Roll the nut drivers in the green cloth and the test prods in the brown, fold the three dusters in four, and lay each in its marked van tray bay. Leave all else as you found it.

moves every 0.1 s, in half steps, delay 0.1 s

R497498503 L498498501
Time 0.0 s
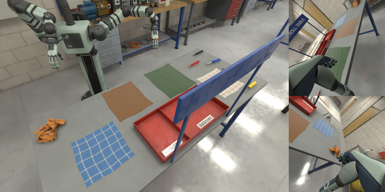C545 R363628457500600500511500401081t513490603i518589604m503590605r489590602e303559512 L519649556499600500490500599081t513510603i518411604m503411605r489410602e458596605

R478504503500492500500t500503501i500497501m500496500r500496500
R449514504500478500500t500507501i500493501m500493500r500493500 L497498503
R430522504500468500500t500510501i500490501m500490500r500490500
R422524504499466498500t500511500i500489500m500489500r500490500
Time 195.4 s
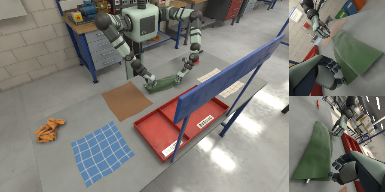C545 R511672453500600501598500480018t513524604i518554606m503554605r490555602e444568464 L567682474500600500579500561026t513480604i517441605m504441605r490441602e592589541

R496502493500532500500
R496502495499530498500 L499502503
R496504495501530497500 L501502502
R496504495502530499500 L501502502
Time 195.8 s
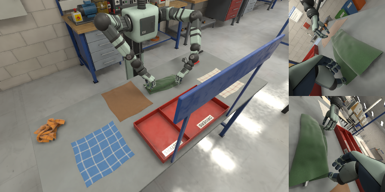C545 R511673451501600501592500461018t513524604i518554606m503554605r490555602e444568464 L568683474500600500579500561026t513480604i517441605m504441605r490441602e592589541

R496504495502530499500 L499502503
R496504495502530499500 L499502504
R496504495500530500500 L501502504
R498504494499530498500 L501502502
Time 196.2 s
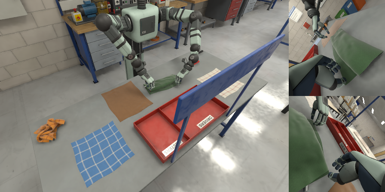C545 R510674450502600503580500441018t513524604i518554606m503554605r490555602e446569463 L567683474500600500579500561026t513480604i517441605m504441605r490441602e592590541

R498504494501530497500 L499502503
R496504495502530499500 L499502503
R496504495502528499500
R497502499500518500500
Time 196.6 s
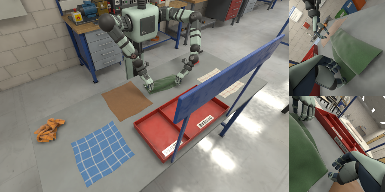C545 R509676448504600503563500422018t513524604i518554606m503554605r490555602e452569463 L568684474500600500579500561026t513480604i517441605m504441605r490441602e592590541

hold
R499498503
hold
L499500503
L501502502
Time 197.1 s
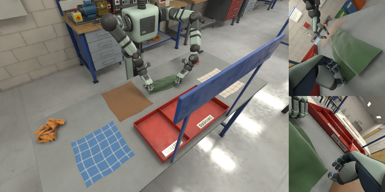C545 R509676447504600503558500419018t513524604i518554606m503554605r490555602e453569463 L567684474500600500579500561026t513480604i517441605m504441605r490441602e592590541

L501504502
L499504504
L499504504
L499504503
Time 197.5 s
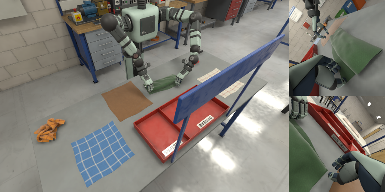C545 R509676447504600503558500419018t513524604i518554606m503554605r490555602e453569463 L568685474500600500579500561026t513480604i517441605m504441605r490441602e592591541

L499504503
L499506503
hold
hold
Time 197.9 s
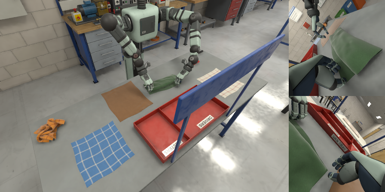C545 R509676447504600503558500419018t513524604i518554606m503554605r490555602e453569463 L567686474500600500579500561026t513480604i517442605m504441605r490441602e591592541

Li500501500m500501500r500502500
Lt500496500i500504500m500505500r500505500
L501504504r500505500
Li500504500m500505500r500505500
Lt500496500i500504500m500505500r500505500
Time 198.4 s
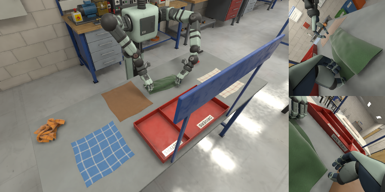C545 R509676447504600503559500419018t513524604i518554606m503554605r490555602e453569463 L568686474500600500579500561020t513478604i517445605m504446605r490446602e591592541

Li500504500m500505500r500505500
Lt500497500i500505500m500505500r500505500
Lt500496500i500505500m500505500r500505500
Li500505500m500505500r500505500
